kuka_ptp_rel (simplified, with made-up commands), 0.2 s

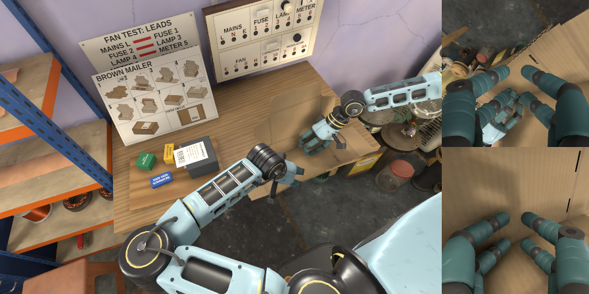R joints 86 48 -112 103 -80 40 142, 464 -90 804, 8 51 -86, 8 85 51, 12, tips 19 -14 131, 19 14 131, -19 14 131, -19 -14 131. L joints 82 55 -95 131 -98 58 119, 366 60 883, 8 -45 -89, 73 63 -25, 12, tips 19 14 131, 19 -14 131, -19 -14 131, -19 14 131. Torso joints 652. Base. Camera 110 311 1559, 56 -13 -82, -40 -91 -12

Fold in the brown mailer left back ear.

R: GRIP(27.2)
L: PTP_REL {A1 -2.11, A2 2.93, A3 1.27, A4 -3.26, A5 6.84, A6 -2.47, A7 -2.11}
L: GRIP(11.2)
